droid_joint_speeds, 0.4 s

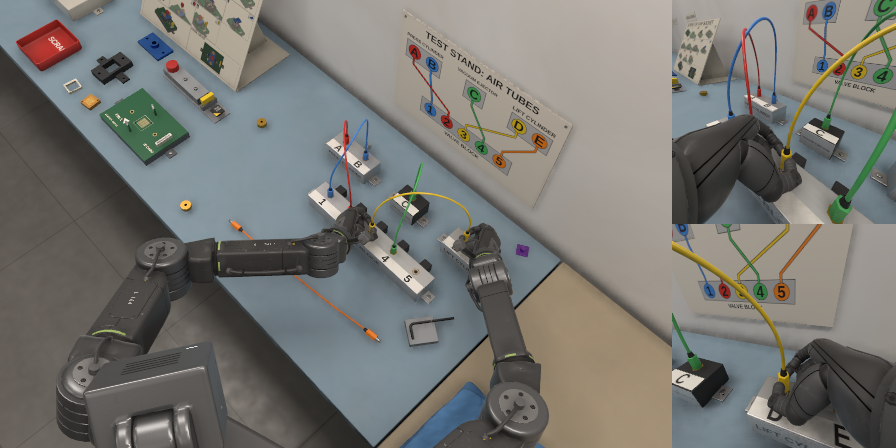R joints 75 30 -94 58 -115 18 -101, 735 -141 50, 25 63 -73, 94 -33 4, 0, tips 18 30 90, 15 49 92, 5 37 53, -9 36 47, -19 35 43. L joints 60 25 -78 86 10 -61 131, 662 41 54, 47 -52 -71, -76 -65 -2, 2, tips 19 -29 90, 15 -49 91, 6 -37 53, -9 -36 47, -18 -35 43. Torso joints 675. Base. Camera 16 -222 1235, 45 25 -86, 47 -88 -1

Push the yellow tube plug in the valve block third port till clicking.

[-0.01, -0.01, 0.00, -0.02, 0.00, -0.01, 0.00, 1.00, 0.000, 0.000, 0.000, 0.000, 0.000, 0.000, 0.000, 0.000, 0.000, 0.000, 0.000, 0.000, 0.000, 0.000, 0.000, 0.00, -0.01, 0.00, -0.02, -0.01, 0.01, 0.00, 1.00, 0.000, 0.000, 0.000, 0.000, 0.000, 0.000, 0.000, 0.000, -0.003, 0.000, 0.000, 0.000, 0.000, 0.000, 0.000, 0.000, 0.000, 0.000, 0.000]
